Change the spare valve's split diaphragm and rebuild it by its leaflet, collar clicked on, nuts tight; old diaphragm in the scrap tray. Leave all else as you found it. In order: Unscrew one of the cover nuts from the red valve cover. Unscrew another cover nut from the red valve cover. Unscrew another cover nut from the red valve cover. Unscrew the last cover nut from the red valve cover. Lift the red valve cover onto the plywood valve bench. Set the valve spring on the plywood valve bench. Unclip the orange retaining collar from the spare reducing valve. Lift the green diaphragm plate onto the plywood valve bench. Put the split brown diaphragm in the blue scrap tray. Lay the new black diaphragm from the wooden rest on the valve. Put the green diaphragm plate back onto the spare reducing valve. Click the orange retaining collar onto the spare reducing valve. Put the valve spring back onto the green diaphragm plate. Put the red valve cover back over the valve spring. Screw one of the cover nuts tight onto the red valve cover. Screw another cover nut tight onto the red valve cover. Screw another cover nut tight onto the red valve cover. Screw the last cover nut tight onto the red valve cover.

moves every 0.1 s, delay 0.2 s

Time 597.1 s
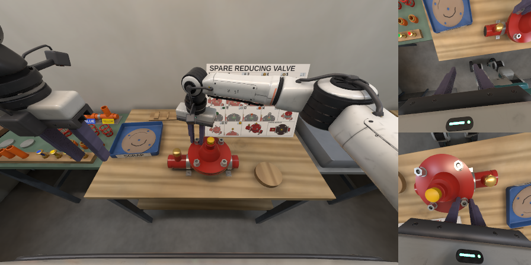C548 R494611340500600500402500519027e560537306 L429573298500600500600500499055e366526262 E500548

R500500500500442501500
R500500500500442500500
R500500500500442500500
R500500500500442500500
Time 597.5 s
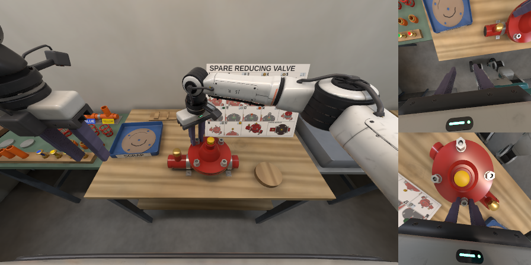C548 R494611340500600500423500437027e560537306 L429573298500600500600500499055e366526262 E500548

R500500500500442500500
R500500500500442500500
R500500500500442500500
R500500500500441500500
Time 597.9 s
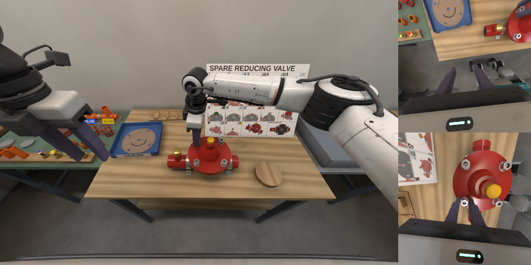C548 R494611340500600500488500401027e560538306 L429573298500600500600500499055e366526262 E500548

R500500500500441500500
R500500500500442500500
R500500500500442500500
R500500500500442500500
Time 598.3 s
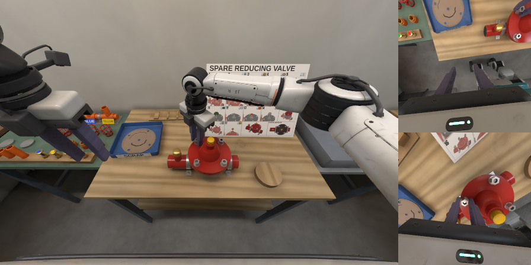C548 R494611340500600500569500427027e560538306 L429573298500600500600500499055e366526262 E500548

R500500500500442500500
R500500500500443500500
R500500500501461500500
R500500500501484500500
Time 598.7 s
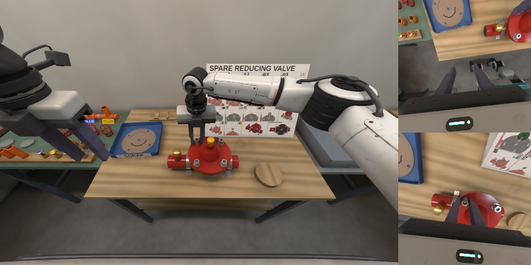C548 R494611340500600500600500505027e560538306 L429573298500600500600500499055e366526262 E500548

hold
hold
R500500500500501500473
hold
hold
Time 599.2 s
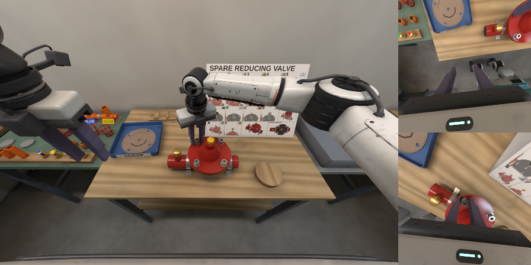C548 R494611340500600501592500540027e561538306 L429573298500600500600500499055e366526262 E500548

hold
hold
hold
hold
hold
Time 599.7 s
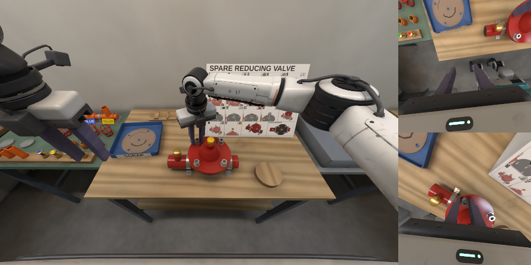C548 R494611340500600501592500539019e561538306 L429573298500600500600500499055e366526262 E500548

R499500500500501500500
R499500500499518500500
R499500500499539500500
R499500500500550500500
R499500500500553500500
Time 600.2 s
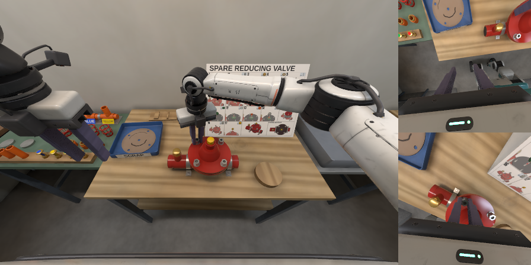C548 R494611340500600500596500529018e560538306 L429573298500600500600500499055e366526262 E500548

R499500500500554500500
R499500500500554500500
R499500500500554501500
R499500500500554501500
